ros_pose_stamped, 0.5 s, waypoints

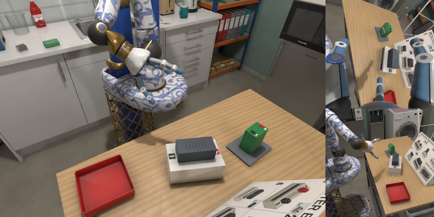R 303 -151 257, 67 45 -60, 62 -78 11, 142, tips 0 -82 147, 71 41 147, -71 41 147. Camera 686 -561 623, -52 54 -66, 72 69 0
pose: {position: {x: 0.3029, y: -0.1510, z: 0.2574}, orientation: {x: -0.835, y: -0.318, z: -0.438, w: 0.101}}
gripper: {position: 0.1421}
thumb: {thumb_x: 0.0000, thumb_y: -0.0819, thumb_z: 0.1467}
index: {index_x: 0.0709, index_y: 0.0409, index_z: 0.1467}
middle: {middle_x: -0.0708, middle_y: 0.0409, middle_z: 0.1467}

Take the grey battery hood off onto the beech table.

pose: {position: {x: 0.4012, y: -0.2302, z: 0.1963}, orientation: {x: -0.908, y: -0.359, z: -0.171, w: -0.134}}
thumb: {thumb_x: 0.0000, thumb_y: -0.0818, thumb_z: 0.1467}
index: {index_x: 0.0707, index_y: 0.0408, index_z: 0.1468}
middle: {middle_x: -0.0707, middle_y: 0.0408, middle_z: 0.1468}
